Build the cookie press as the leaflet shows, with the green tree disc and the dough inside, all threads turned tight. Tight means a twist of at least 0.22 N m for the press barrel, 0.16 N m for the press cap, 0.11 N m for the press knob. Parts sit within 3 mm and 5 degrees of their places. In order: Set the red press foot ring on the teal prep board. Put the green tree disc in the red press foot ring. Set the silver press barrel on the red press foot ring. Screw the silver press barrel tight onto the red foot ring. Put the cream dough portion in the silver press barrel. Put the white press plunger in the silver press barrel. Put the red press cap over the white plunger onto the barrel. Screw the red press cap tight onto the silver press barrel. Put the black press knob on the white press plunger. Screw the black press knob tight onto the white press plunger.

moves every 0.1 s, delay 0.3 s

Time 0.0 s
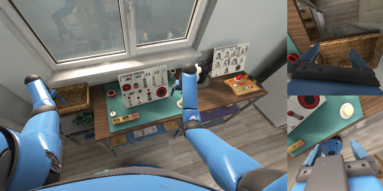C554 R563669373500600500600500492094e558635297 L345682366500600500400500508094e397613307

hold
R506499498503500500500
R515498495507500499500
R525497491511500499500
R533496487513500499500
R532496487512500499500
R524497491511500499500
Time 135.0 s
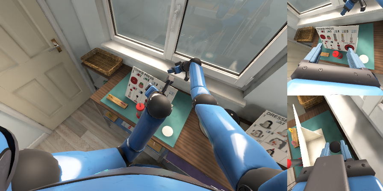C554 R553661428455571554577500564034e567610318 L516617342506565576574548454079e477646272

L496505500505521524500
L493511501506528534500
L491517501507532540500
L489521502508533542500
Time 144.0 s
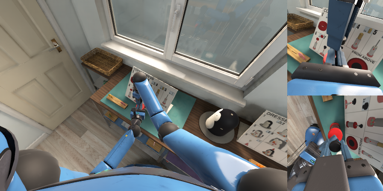C554 R494676365499600500557500582034e529633294 L495684368514521597599500486009e444654245

R499499499500533499500
R499500499500547500500
R499500499500550500500
R500499499500551500500
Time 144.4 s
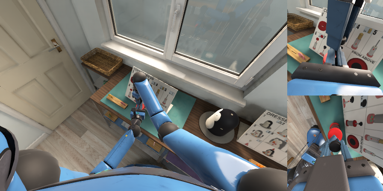C554 R494676364500600500575500566034e529632294 L495684367514521597599499486009e444654245

R500499500499551500500
R500500500499551500500
R500500500500551500500
R500499500500552500500
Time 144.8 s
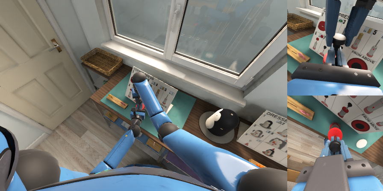C554 R494676364500600500600500493034e529633294 L495684367514521597599500486009e444654245

R500500500500552500500
R500500500500551500500
R500500500499551500500
R500499500499539500500
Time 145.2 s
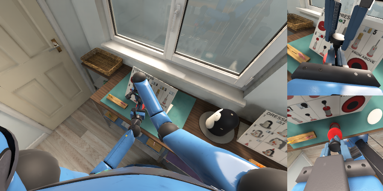C554 R494676365500600500565500424034e529633294 L495684367514521597599500486009e444654245

R500499500500518500500
R500499499
hold
hold
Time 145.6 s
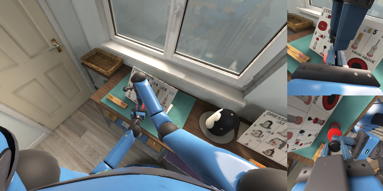C554 R494676365499600500516500401034e529632294 L495684367514521597599500486009e444654245

hold
R500500500499500500514
hold
hold
hold
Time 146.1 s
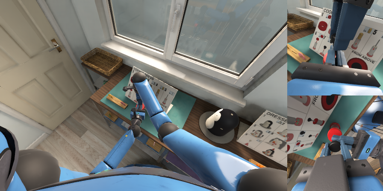C554 R494676365499600500516501401034e529632294 L495684367514521597599500486009e444654245

hold
hold
R500499500500496500500
R500499500500476500500
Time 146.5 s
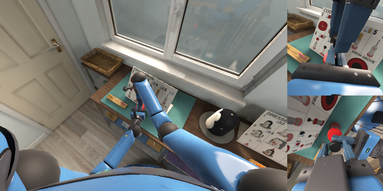C554 R494676365499600500516500401048e529632294 L494684367514521597599500486009e444654245

R501499500500455500500
R501499500500446500500
R501499500500444500500
R500500500500444500500
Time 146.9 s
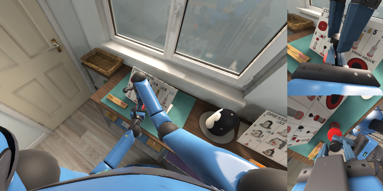C554 R494676365500600500550500413048e529632294 L495684367514521597599500486009e444654245

R500500500500444500500
R500499499500444500500
R500499499500444501500
R500500500500444501500
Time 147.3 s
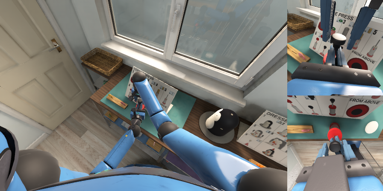C554 R494676365500600500598500481048e528632294 L495684367514521597599500486009e444654245

R500500500500444500500
R500500500500444500500
R500500500500444500500
R500500500500444500500
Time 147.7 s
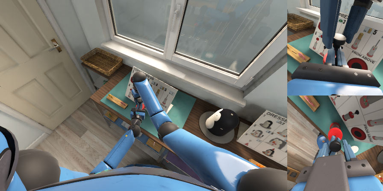C554 R494676365500600500578500563048e529632294 L495684367514521597599500486009e444654245

R500500500500444500500
R500499500501444500500
R500499500501444500500
R500500499500444500500
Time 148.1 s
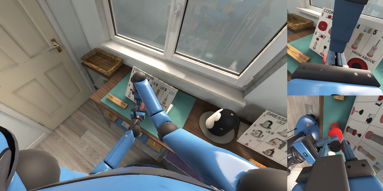C554 R494676365500600500503500600048e528632294 L495684367514521597599500486009e444654245

R500500499499444500500
R500500500500444500500
R500500500500444501500
R500500500500444500500
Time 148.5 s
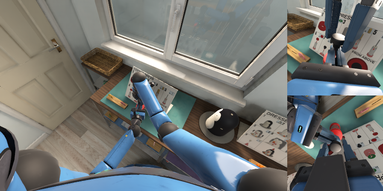C554 R494676364500600500426500567048e528632294 L495684367514521597599500486009e444654245

R500499500500448500500
R500499500500468500500
R500500500500489500500
hold
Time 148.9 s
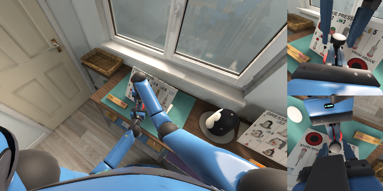C554 R494676365500600500401500489048e528632294 L495684367514521597599500486009e444654245

hold
R500499500500501500460
R500500500500500500460
R500500499500500500460
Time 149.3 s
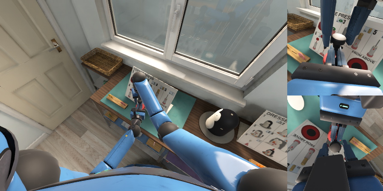C554 R494676365500600500402500479048e529632294 L495684367514521597599500486009e444654245

R500500499500500500460
R500500499500500500490
R500499500500500500490
R500499500500504500490
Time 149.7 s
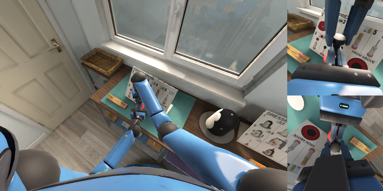C554 R494676365500600500402500479034e529632294 L494684367514521597599500486009e444654245

R500500500500525500500
R500500500500547500500
R500500500500556500500
R500500500500558500500
R500500500500558500500
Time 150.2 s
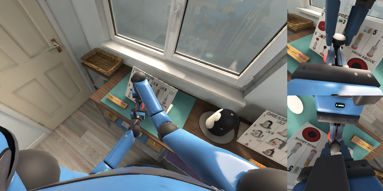C554 R494676365500600500400500506034e529632294 L495684367514521597599500486009e444654245

R500500500500558500500
R500500500500558500500
R500500500500558500500
R500500500500558500500
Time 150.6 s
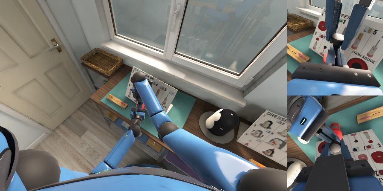C554 R494676365500600500442500581034e529632294 L495684368514521597599500486009e444654245

R500500500500558500500
R500500500500558500500
R500500500500558500500
R500499500500557500500
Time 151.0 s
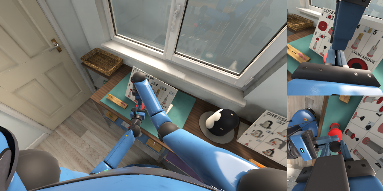C554 R494676365500600500527500596034e529632294 L495684368514521597599500486009e444654245

R500499500499558500500
R500500500499558500500
R500500500500558500500
R500499500500558500500
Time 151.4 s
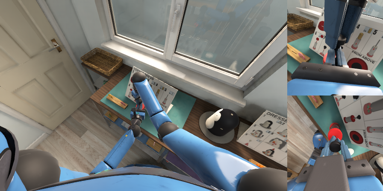C554 R494676365500600500592500540034e528632294 L495684368514521597599500486009e444654245

R500499500500558500500
R500500500500558500500
R500500500500558500500
R500500499500558500500
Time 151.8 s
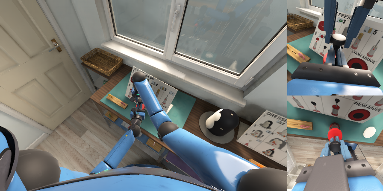C554 R494676365500600499588499453034e528632295 L495684368514521597599500486009e444654245

R500500499500558500500
R500500499500558500500
R500500499500558500500
R500500499500558500500
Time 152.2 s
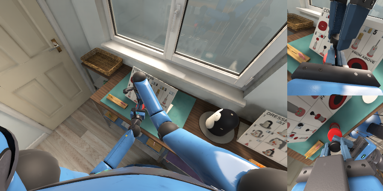C554 R494676365500600500518500402034e529632294 L495684367514521597599500486009e444654245

R500500500500554500500
R500500500500533500500
hold
hold
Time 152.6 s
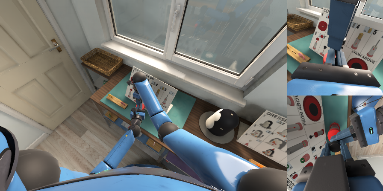C554 R494676365499600500435500424034e529633294 L495684367514521597599500486009e444654245

hold
R500500499500500500514
hold
hold
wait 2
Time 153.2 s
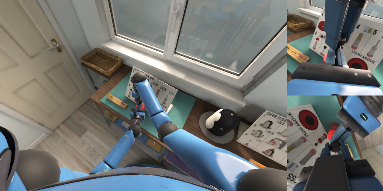C554 R494676365500600501422500437034e529633294 L495684367514521597599500486009e444654245

hold
R500499500500487500500
R500499501500463500500
R500499501500447500500
